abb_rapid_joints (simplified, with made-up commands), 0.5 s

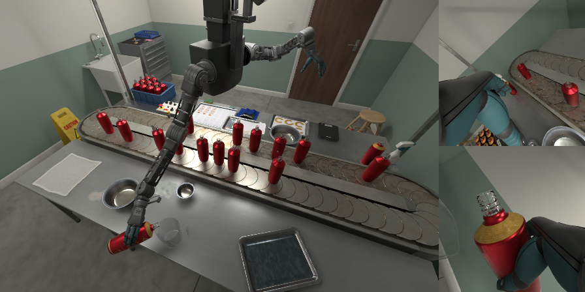R joints -6 27 68 45 -55 21 44, 210 -899 923, 19 -66 -73, 66 -46 59, 70, tips 15 5 124, 21 88 125, 4 91 125, -12 89 122. L joints 3 72 25 131 72 -92 32, 427 387 1349, 0 0 -100, -100 0 0, 96, tips 15 12 123, 21 -106 124, 4 -106 125, -13 -107 122. Torso joints 564. Base. Camera 733 -874 1837, -47 54 -70, 76 65 -1
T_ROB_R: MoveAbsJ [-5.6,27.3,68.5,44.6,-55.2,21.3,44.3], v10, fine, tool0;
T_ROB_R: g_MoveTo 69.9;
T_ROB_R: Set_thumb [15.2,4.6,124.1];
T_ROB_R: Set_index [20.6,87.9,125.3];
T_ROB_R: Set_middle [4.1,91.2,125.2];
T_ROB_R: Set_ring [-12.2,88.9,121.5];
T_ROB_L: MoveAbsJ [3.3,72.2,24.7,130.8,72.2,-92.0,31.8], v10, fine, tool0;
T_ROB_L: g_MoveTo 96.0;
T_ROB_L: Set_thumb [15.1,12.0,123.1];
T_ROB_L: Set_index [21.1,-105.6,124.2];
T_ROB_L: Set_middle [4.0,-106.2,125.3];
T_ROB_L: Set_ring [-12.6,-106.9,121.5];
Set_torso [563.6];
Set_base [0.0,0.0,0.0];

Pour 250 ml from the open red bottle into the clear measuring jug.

T_ROB_R: MoveAbsJ [-3.0,26.2,72.3,44.7,-55.3,23.1,35.4], v40, fine, tool0;
T_ROB_R: g_MoveTo 55.2;
T_ROB_R: Set_thumb [12.4,40.6,118.3];
T_ROB_R: Set_index [20.0,72.2,124.5];
T_ROB_R: Set_middle [4.0,82.0,124.3];
T_ROB_R: Set_ring [-12.5,84.9,121.4];
T_ROB_L: MoveAbsJ [3.3,72.3,24.5,130.9,72.2,-91.9,31.9], v10, fine, tool0;
Set_base [-0.2,0.0,0.0];
